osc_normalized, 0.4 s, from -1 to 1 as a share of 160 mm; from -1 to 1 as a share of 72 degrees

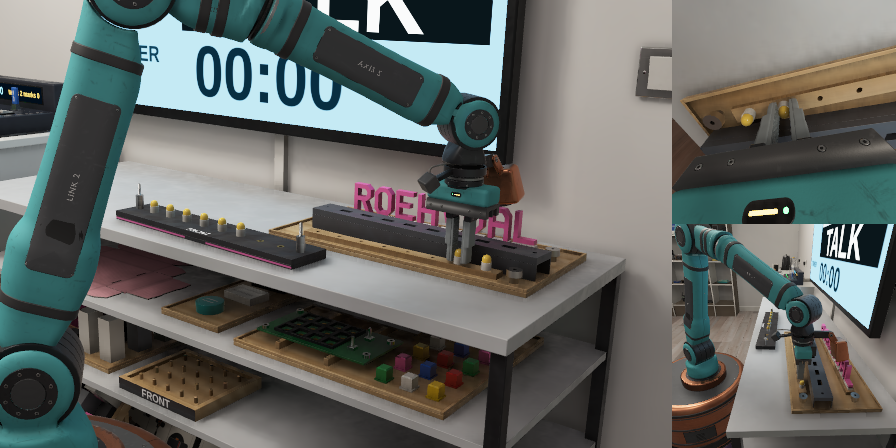R 732 -119 34, 0 0 -100, -48 88 0, 15. Base. Camera 14 -1197 416, 40 88 -25, 91 -41 3

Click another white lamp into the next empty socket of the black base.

[-0.206, 0.177, 0.173, 0.000, 0.000, 0.000, 0.99, 0.000, 0.000, 0.000]
